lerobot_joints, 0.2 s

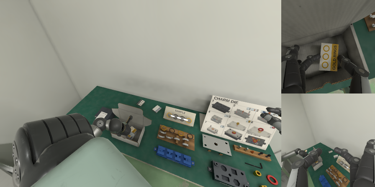R joints 30 44 -2 119 -61 20 164, 525 -106 1391, 27 96 -7, 95 -28 -11, 32, tips 0 -26 145, 23 101 131, 0 24 146, -23 101 131. L joints -30 17 26 122 -59 -55 142, 361 381 917, 43 3 -90, 3 -100 -2, 44, tips 0 35 145, 23 -82 144, 0 -28 146, -23 -82 144. Torso joints 921. Base. Camera 116 57 1655, 55 49 -67, 67 -75 0
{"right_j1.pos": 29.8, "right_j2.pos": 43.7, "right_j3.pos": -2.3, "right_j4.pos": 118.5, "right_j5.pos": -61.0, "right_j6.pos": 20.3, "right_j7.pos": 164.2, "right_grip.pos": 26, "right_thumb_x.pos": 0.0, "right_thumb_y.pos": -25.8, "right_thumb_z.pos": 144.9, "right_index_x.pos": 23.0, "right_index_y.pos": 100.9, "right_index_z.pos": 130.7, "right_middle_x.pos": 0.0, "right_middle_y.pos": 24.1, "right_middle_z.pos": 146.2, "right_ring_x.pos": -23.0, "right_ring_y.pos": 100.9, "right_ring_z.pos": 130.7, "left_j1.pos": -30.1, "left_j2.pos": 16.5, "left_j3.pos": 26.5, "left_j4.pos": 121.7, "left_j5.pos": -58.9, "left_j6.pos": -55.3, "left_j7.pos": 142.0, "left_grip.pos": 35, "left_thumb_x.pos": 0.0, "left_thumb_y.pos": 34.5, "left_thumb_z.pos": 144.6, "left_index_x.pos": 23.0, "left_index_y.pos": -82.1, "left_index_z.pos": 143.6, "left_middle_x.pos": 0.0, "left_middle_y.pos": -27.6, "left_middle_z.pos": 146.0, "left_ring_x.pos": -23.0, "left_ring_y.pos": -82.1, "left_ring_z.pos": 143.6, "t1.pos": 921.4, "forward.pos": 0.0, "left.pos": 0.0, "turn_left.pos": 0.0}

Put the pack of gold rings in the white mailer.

{"right_j1.pos": 29.8, "right_j2.pos": 43.8, "right_j3.pos": -2.2, "right_j4.pos": 118.6, "right_j5.pos": -61.0, "right_j6.pos": 20.3, "right_j7.pos": 164.3, "right_grip.pos": 26, "right_thumb_x.pos": 0.0, "right_thumb_y.pos": -25.7, "right_thumb_z.pos": 145.2, "right_index_x.pos": 23.0, "right_index_y.pos": 103.1, "right_index_z.pos": 129.3, "right_middle_x.pos": 0.0, "right_middle_y.pos": 24.5, "right_middle_z.pos": 146.3, "right_ring_x.pos": -23.0, "right_ring_y.pos": 103.1, "right_ring_z.pos": 129.3, "left_j1.pos": -30.7, "left_j2.pos": 15.7, "left_j3.pos": 24.7, "left_j4.pos": 118.5, "left_j5.pos": -52.1, "left_j6.pos": -53.9, "left_j7.pos": 134.7, "left_grip.pos": 24, "left_thumb_x.pos": 0.0, "left_thumb_y.pos": 24.0, "left_thumb_z.pos": 142.6, "left_index_x.pos": 23.0, "left_index_y.pos": -81.8, "left_index_z.pos": 143.8, "left_middle_x.pos": 0.0, "left_middle_y.pos": -12.7, "left_middle_z.pos": 142.0, "left_ring_x.pos": -23.0, "left_ring_y.pos": -81.8, "left_ring_z.pos": 143.8, "t1.pos": 921.4, "forward.pos": -0.1, "left.pos": 0.0, "turn_left.pos": 0.0}
